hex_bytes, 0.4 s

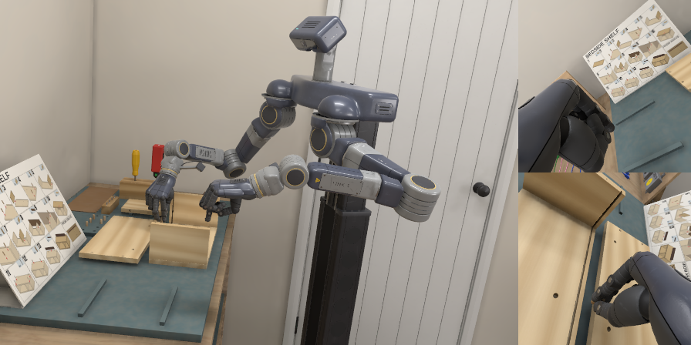R -259 585 1551, -1 100 0, -27 0 -96, 0, tips 15 39 125, 23 49 125, 6 55 126, -10 41 63, -21 39 57. L -78 422 1148, -42 91 0, 91 42 -1, 0, tips 21 -44 80, 18 -48 125, 6 -44 74, -10 -40 66, -22 -39 60. Base. Camera 678, 3 25 97, 99 -10 0

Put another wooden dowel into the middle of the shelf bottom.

CA16ED86180080B57DFF4800800800800800800800800800800800800800800800800800800800800800FFF800800800800800800800800800800800800800800800800800800
